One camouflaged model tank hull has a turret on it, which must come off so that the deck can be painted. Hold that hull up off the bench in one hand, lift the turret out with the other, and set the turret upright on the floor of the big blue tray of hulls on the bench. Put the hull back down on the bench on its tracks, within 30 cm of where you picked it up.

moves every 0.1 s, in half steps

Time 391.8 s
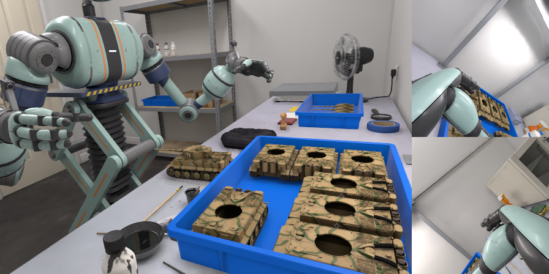C517 R441525368599508511512491401096t515488623i521606624m504606625r487607622e344571440 L538522501468520408405491531096t515512623i521394624m504394625r487393622e471565578

R497498500 L497498500
Rt500499499i500502499
Rt500492497i500509496m500505498r500503499
R496500502t498485492i500517491m500513492r500510495
Rt499480487i500522484m500518487r500513491
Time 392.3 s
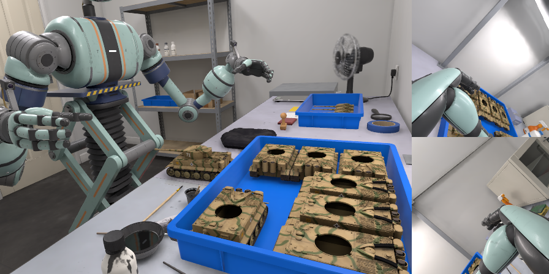C517 R441525368599508512512491401096t515481620i521612622m504612623r487610620e344571440 L538522501468520408405491531096t515512623i521394624m504394625r487393622e471565578

Rt500483487i500517487m500518486r500519485
Rt500491492i500511490
Rt501496495i500504495m500506495r500509493
Rr500504497
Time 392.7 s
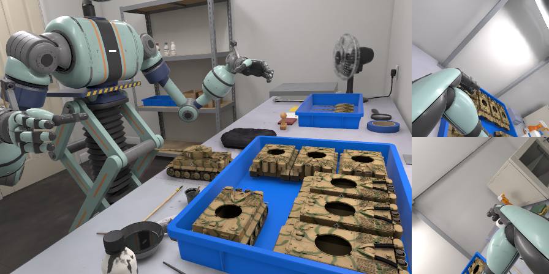C517 R441525368599508512512491401096t514464608i521630608m504629609r487629606e344571440 L538522501468520408405491531096t515512623i521394624m504394625r487393622e471565578

Ri500500499
hold
Li501500500r500511501
Li502500500m501500500r500542494
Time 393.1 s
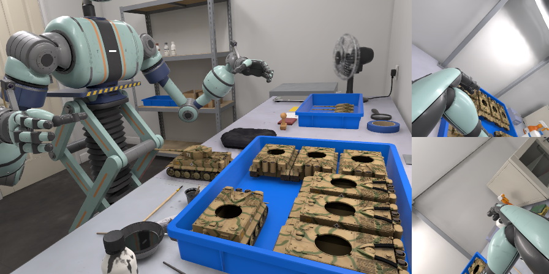C517 R441525368599508512512491401096t515464606i521630607m504630608r487631605e344571440 L538522501468520408405491531096t515512623i521394624m504394625r487396622e471565578

Li502500500m502500500r502563467
Lr503551448
Lr503523456
hold
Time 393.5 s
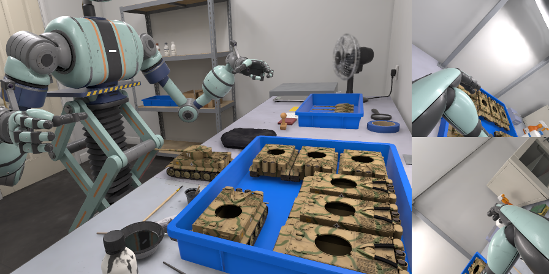C517 R441525368599508512512491401096t515464606i521630607m504630608r487631605e344571440 L538522501468520408405491531096t515512623i523394624m506394625r490460575e471565578

Lr500500492
Li500503501r500499496
R500502500502500501500t500501501i500499501r500498502 L496500499501502498500t500497501m500503500
R504506501503500502500t500506505i500496503m500498501r500496504 L494502495502504497500t500492503i500507502m500504501r500500498
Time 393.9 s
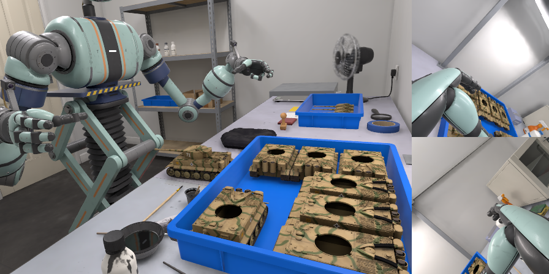C517 R441525368599508512512491401096t515464606i521630607m504630608r487630605e344571440 L538522501467520408406491532096t515512623i523397625m506394625r490460567e471565578

R512510501507502507500t500503503i500497503m500497503r500497503 L489504487505508494500t500499500i501503500m500501500r500500499
R520516502512502511500t500504503m500499501r500495504 L486508478509512491500t500498501i501505500m500503500
R533520506514502515500t500510506i500494504m500496502 L484510471511514488500t500497500m500506500
R542526511519504519500t500500501i500497502m500498502 L482510470511516488500t500494501i500504500m500509500r500500501
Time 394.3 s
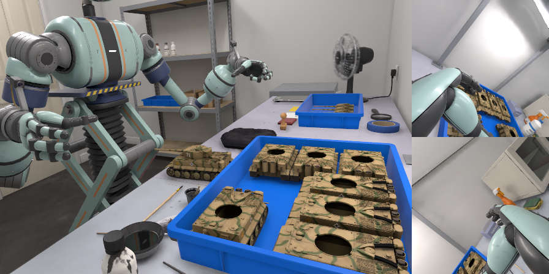C517 R446529368598515511511499401096t515470611i521625611m504627610r487625610e350573438 L536524497462528412408495539092t515507624i524403626m506399626r490460565e474563577

R551526518521504522500t500501502i500496504m500496504r500498502 L481510469511516488500t500495500i500504500m500504500
R560526523524504525500t500499500i500498502m500497504 L481510469512516487500t500496500i500504500m500504500
R564522531526504526500i500499500m500499500 L481512469512516487500m501503500
R562520540527504527500t500512506i500492503m500496501r500499500 L481512469512518487500t500496500i500502500
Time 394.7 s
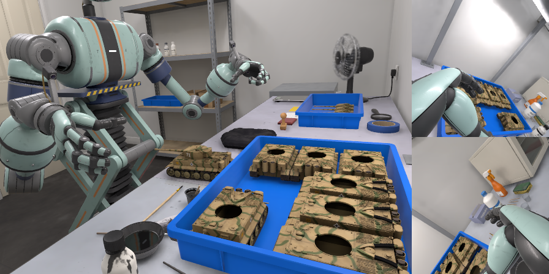C517 R458535373595529511506518402096t515472613i521621614m504624614r487623612e364575432 L532527490454539420413499549080t515501625i524407626m506406626r490460566e478561576

R557514551526504529500t500501500i500500501m500498501 L481510469511518488500t500485501i499507501m500507500r500500497
R553510560526504529500t500504502i500497502m500498502 L481510469511516488500t500500499i499500500m500501500r499500500
R547508568527504527500t500513505i500492504m500494503e577478438 L481512469512516487500t500498500i500501500m500502500
R538508577527504527500t500497499i500501500m500501500e558466421 L479510468512516487500t500506499i500496499m500497499r500500501
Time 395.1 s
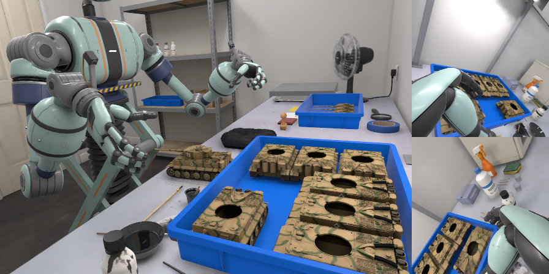C517 R470539385588545515497537407096t515479617i521616617m504620616r487622611e380574423 L528531483449550430420502560072t515496625i523410626m506409626r490460566e482559573

R528508580523504529500t500495498r500498502e551458416 L479510468512516487500m500498500
R526512583520502530500i500505498m500503500r500501500e561458430 L479510468512516487500i500498500
R525512578514502525500t500498499i500499500m500499501r500497502e555456434 L481510471511516488500
R522512572508500520500t500505502i500495502r500497502e533430400 L485510477509514491500
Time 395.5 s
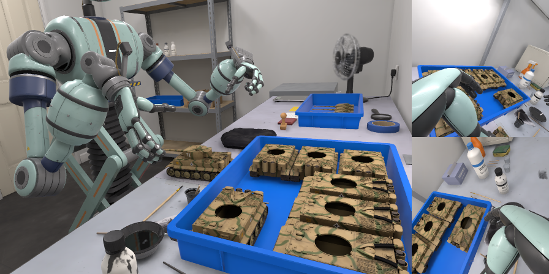C517 R476542401579559518484548414096t515475616i521619616m504621616r487622612e390565409 L524534477446560441428503569076t515498624i523407626m506407626r490460566e486556569

R516514566503498520500t500501500i500499501m500498501r500498501e521396372 L485506479507512493500
R509518559500500520500t500502501i500498501m500496503r500497502e529380378 L485506479507510493500
R504518555497500518500t500506503i500498501m500498501e544384408 L487504481507508490500
R503518557495498516500t500498499i500500501r500500501e555390434 L487506483506508492500
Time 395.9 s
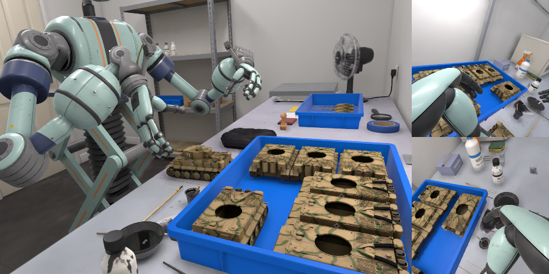C517 R479545413571568516476544414096t515479617i521616618m504618618r487618615e396543386 L522536472445566449434503575076t515498624i523407626m506407626r490460566e489554566

R503518557495498516500t500500501i500499501m500498501r500498501e568392453 L487504483507510493500
R500518557493498517500t500504502i500498501m500497502e580394472 L487506483507510493500
R500518557490500517500t500498500i500499501m500500501r500498501e590398489 L487506483505508494500
R500518557490500517500t500501500m500501500e592402505 L487506483505508494500
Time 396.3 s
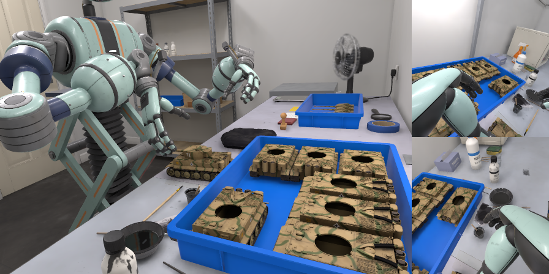C517 R479549424564576511471536411096t515481619i521615619m504616619r487616616e412521379 L520537469445571456439502579076t515498624i523407626m506407626r490460566e491553563

R499520563487500518500t500510503i500494503m500497501e600408526 L487506483507510493500
R496526581484500523500t500500499i500499500m500499501e624400558 L485506479509512491500
R495530592478500526500i500501499m500499501e636404589 L483506475509512491500
R496530591478502526500e621426605 L485508479509510491500
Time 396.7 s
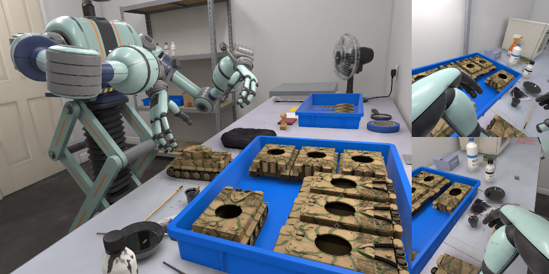C517 R479555439552585500467521408096t515482619i521613620m504615620r487616616e438501391 L517540464446577465446501584076t515498624i523407626m506407626r490460566e493551559

R498526585480502525500t500497499e596456607 L491504489505506494500
R500522572483502520500t501499500e572476599 L494500495
R502518558487500515500t500499500e548488577
R502512541492500511500e528494550 L496498499500502500500
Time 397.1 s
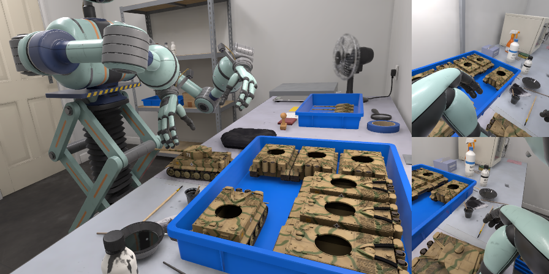C517 R480560454539591488464504407096t516479618i521615619m504615620r487616616e454495412 L516541463447579468448500586076t515498624i523408626m506407626r490460566e494551557

R502506528494500508500e516496532
Re507500515 L497502500500500500500
hold
hold
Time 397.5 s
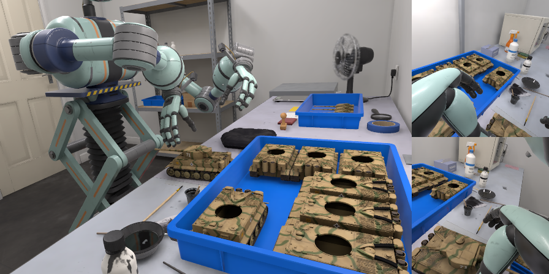C517 R480561458536592486463500407096t515479618i521615619m504615620r487616616e457494418 L516540463447579468449500586076t515498624i523408626m506407626r490460566e494550557

R496500502 L496498502
hold
hold
R496498502 L496496502
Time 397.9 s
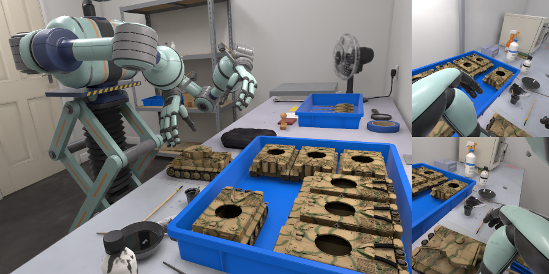C517 R480561458536592486464500407096t515478618i521615619m504615620r487616616e457494418 L516540463447579468449500586076t515498624i523408626m506407626r490460566e494550557

R495498504
L496496502
hold
hold
R497500500
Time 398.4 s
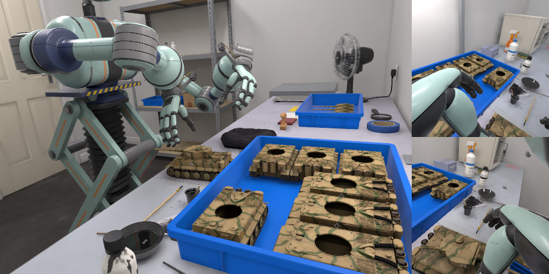C517 R480561458536592486464500407096t515479618i521615619m504615620r487616616e457494418 L516540463447579468449500586076t515498624i523408626m506407626r490460566e494550557

R500508500e500494497
R502520497e500492500 Le507498487
R509532494e504490505
R511542491500502500500t500501501i500499501m500499501r500499501e506492509
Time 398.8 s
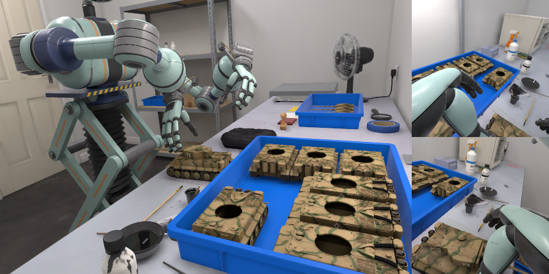C517 R482566457536592486464500407096t515478618i521615619m504615620r487616616e458493419 L516540463447579468449500586076t515498624i523408626m506407626r490460566e494550557

R511546491t500504502i500498501
R509542494t500501501i500499501m500498501
R508534496t500502501i500498501r500498501
R507528497t500509503i500494503m500496501r500498501
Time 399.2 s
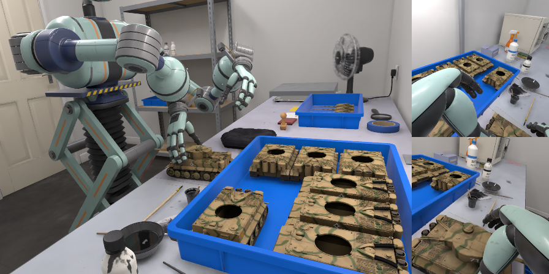C517 R484575455536592485463500407096t515481619i521613620m504613621r488614617e458495421 L516540463447579468449500586076t515498624i523408626m506407626r490460566e494550557

R503518500t500501500i500498501m500499501
R499512502t500505502i500497501m500498501
Rt500496499i500502499m500501500
hold
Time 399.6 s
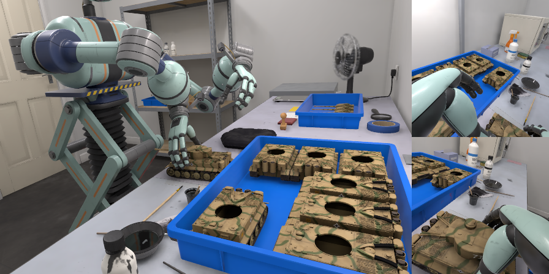C517 R484578455536592486463500407096t515484621i521610621m504612622r488613618e458497421 L516540463447579468449500586076t515498624i523408626m506407626r490460566e494550557

hold
Rt500502501i500498501m500496502r500497502
Rt500505503i500496503m500495503r500495503
Rm500495503r500495503
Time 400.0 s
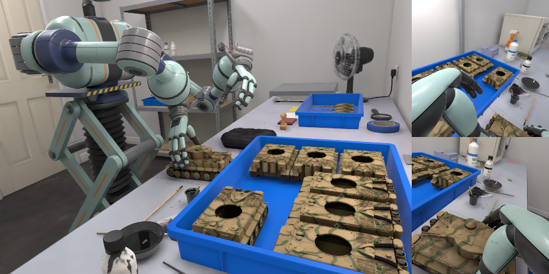C517 R484578455536592486463500407096t515485622i521609623m504608624r488610620e458497421 L516540463447579468449500586076t515498624i523408626m506407626r490460566e494550557

Rt500505502i500495502m500495501r500495502
Rt500506502i500493502m500494500r500495501
Rm500495500r500495500
Ri500499501m500494500r500501500
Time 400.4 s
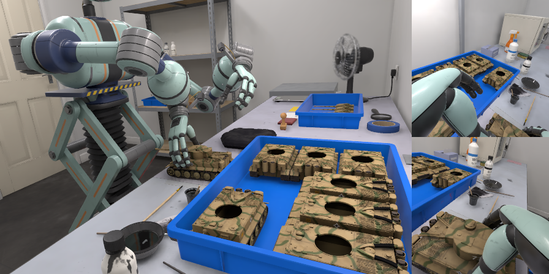C517 R484578455536592486463500407096t515491624i521603625m504602625r488604621e458497421 L516540463447579468449500586076t515498624i523408626m506407626r490460566e494550557

Ri500497501m500494501
Rt500504500i500494500m500494500
Rt500503500i500494500m500499500
R499500502t500508502i500497501m500498500r500499500
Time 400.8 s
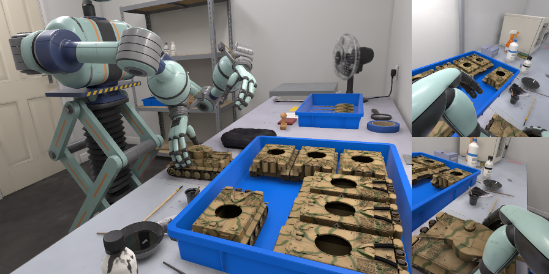C517 R484578455536592486463500407092t515492624i521599625m504600625r488608621e458497421 L516540463447579468449500586076t515498624i523408626m506407626r490460566e494550557

Rt500525504i500490503m500493501r500496501
Rt501542501i500479503m500487500r500494501
Rt502547499i499474502m500484500r500493502
Ri499473502m500483500r500494501
Ri499472502
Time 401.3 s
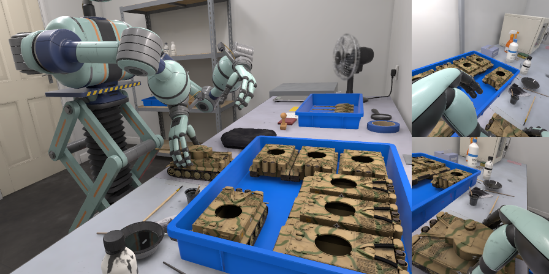C517 R485577455535592485463499407088t516497625i521600626m504600625r488602622e458497421 L516540463447579468449500586076t515498624i523408626m506407626r490460566e494550557

Rt501543499
Rm500483500
hold
R497500500 L494500501
L493500500
R497496500 L488502499
R497490500 L482504497
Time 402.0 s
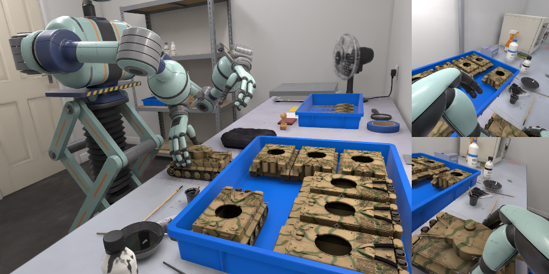C517 R485577455535592485463499407088t515496625i521599626m504599625r488602622e458497421 L515541463447579468449500586076t515498624i523408626m506407626r490460566e494551557

R497480500 L478506496
R497472500 L475506497
R497468500500496500500 L475506497
R497466500500492500500 L475506497
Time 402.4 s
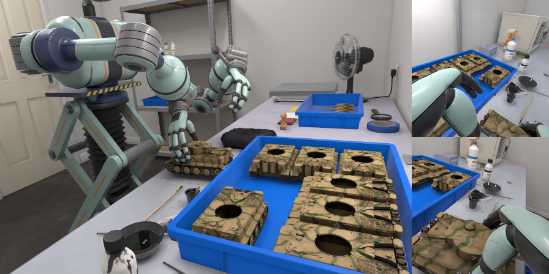C517 R484573455535592486464500407088t515496625i521599626m504599625r488601622e458494420 L511542462447579468449500586076t515498624i523408626m506407626r490460566e492552557

R497470498498484499500 L475506497
R497478498500476500500 L474508496
R496486495500470500500 L474508496
R495490494500466500500 L474506496
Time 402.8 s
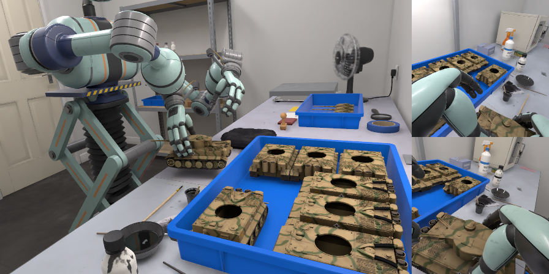C517 R485568454537592492479500402088t515496625i521599626m504599625r488601622e457488417 L506544461447579468449500586076t515498624i523408626m506407626r490460566e490555557

R496494495500464500500 L475506497
R496496495500464500500t500544499 L475506497
R496498495500464500500 L475506497
R497498493500466500500 L475506497
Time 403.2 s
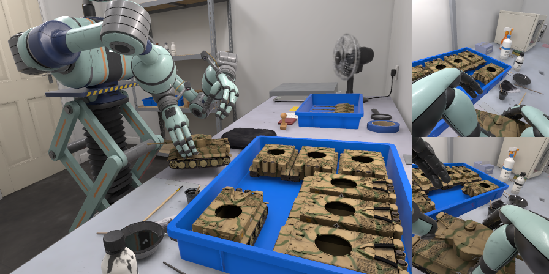C517 R485568453538593502506500400088t515496625i521599626m504599625r488601622e454484413 L501546460447579468449500586076t515498624i523408626m506407626r490460566e488556557

R499496494500466500500e479488465 L476506495
R498496496500468500500e475504457 L476506495
R498498499501474498500 L480504498
R498500499501482498500e481508471 L484504498
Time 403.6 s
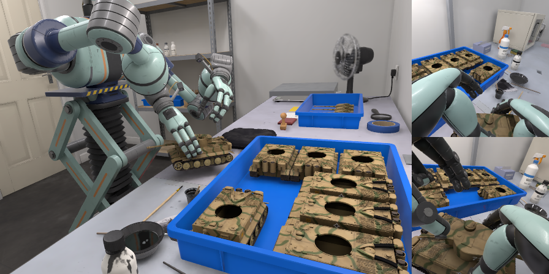C517 R485568452537592511528500404088t514496625i521599626m504599625r488601622e450483406 L497547458447579468449500586076t515498624i523408626m506407626r490460566e486558557

hold
R497496500500496500500 L494500501
hold
hold
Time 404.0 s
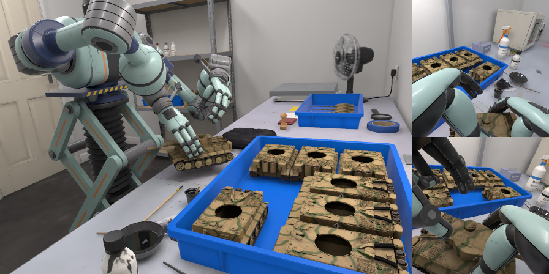C517 R485568452536592513533500405088t514496625i521599626m504599625r488601622e449483404 L496548458447579468449500586076t515498624i523408626m506407626r490460566e485559557

R496498502t502543499
L496504502
L493512500
L487526498503500500500
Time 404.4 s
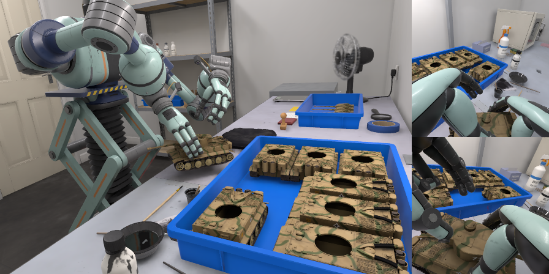C517 R485568452536592513532500405088t514496625i521599626m504599625r488601622e449483404 L495549458447579468449500586076t515498624i523408626m506407626r490460566e485559558

L481540496503498500500
L479546495
L479542495502498501500
L482536494
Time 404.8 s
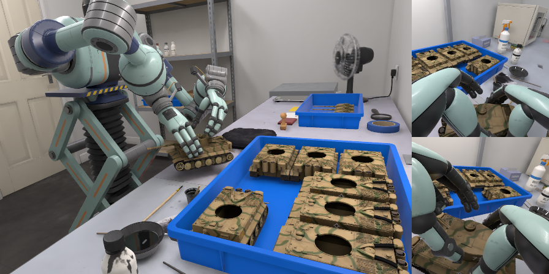C517 R485568452536592512532500405088t514496625i521599626m504599625r488601622e449483404 L492558457447579469448498585076t515498624i523408626m506407626r490460566e480563559

L485530494
L488522496
Rt503543499m500484500r500496501 L490514497
L494508498
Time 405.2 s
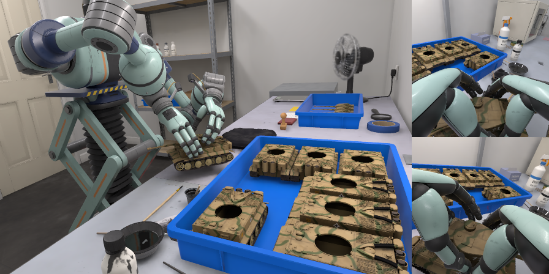C517 R485568452536592512532500405088t514496625i521599626m504599625r488601622e449483404 L490563456447579469448498585076t515498624i523408626m506407626r490460566e477564560

hold
hold
Lt500497501i500501500m500501500
Lt500494500i500504500m500505500
hold
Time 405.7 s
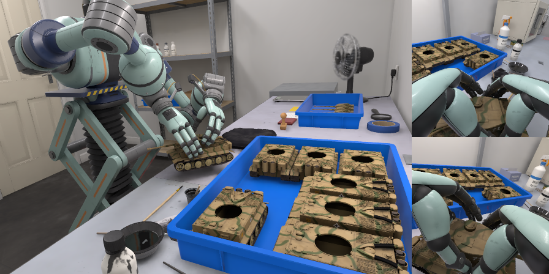C517 R485568452536592512533500405088t514496625i520599626m504599626r488601622e449483404 L489564456447579470448498585074t515498625i523409626m506409626r490460566e477565560

Rt505542499i500472502 Li500504500m500505500
Lt500496500i500504500m500505500
Lt500495500i500504500m500505500
Lt500495500i500504500m500505500
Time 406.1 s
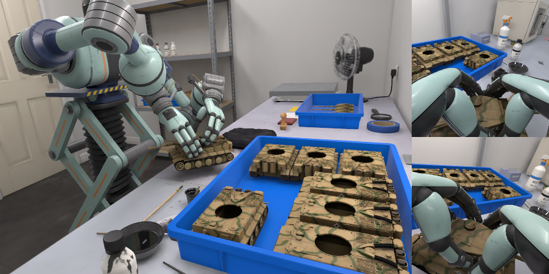C517 R485568452536592513532500405088t517496625i521599626m504599626r488601623e449483404 L489564456447579469448498585061t515491624i523415626m506415626r490460566e477565560

Rt500542499r499497500 Lt501500500i500504500m500501500
Lt500501500i500504500
Lt500499500i500499500
Lt501482498i500506499m500508498r500500499
Rt499542499r500496500 Lt502465494i499514498m500516496r500500497
Lt503456488i499522496m499522494
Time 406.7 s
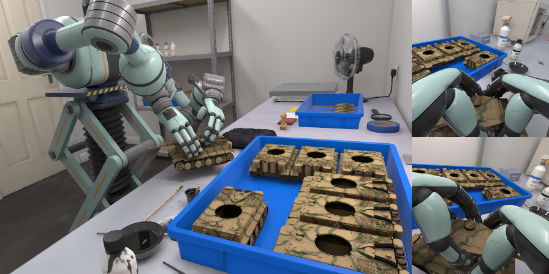C517 R485568452536592512532500405088t517496625i521599626m504599626r487600622e449483404 L489564456447579469448498585057t515489624i524417625m506417625r490460565e477565560

Lt503458489i498521497r500500497
Rt499542499r500495501 Lt504457487i498523496m499524494r500500497
hold
Lr500500497
hold
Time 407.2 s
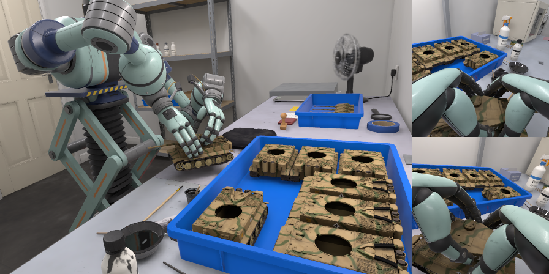C517 R485568452536592512532500405088t515496625i521599626m504599626r487600622e449483404 L489564456447579469448498585056t515488624i523418625m506417625r490460560e477565560

L498496503r500499497
L498494503
L499490502
L500486500500500497500t503457487r500499498e507496483
